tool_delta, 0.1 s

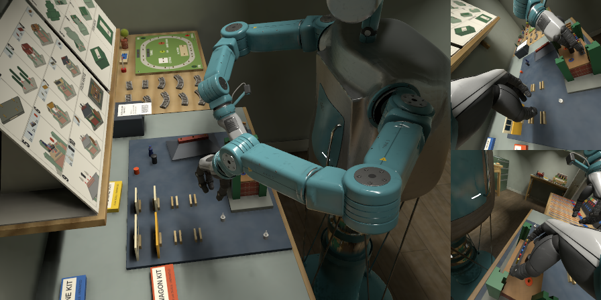R 72 804 1055, 41 91 6, 15 0 -99, 42, tips 15 7 125, 15 83 125, 6 45 63. L -31 753 848, -4 100 4, 62 6 -78, 25, tips 15 -27 124, 22 -67 125, 5 -67 126. Base. Camera 915, 0 60 80, 100 1 0

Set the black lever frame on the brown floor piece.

R498500504500500500485t501517499i502484498m500500501 L500500500500500500501t500500500i500500500m500500500
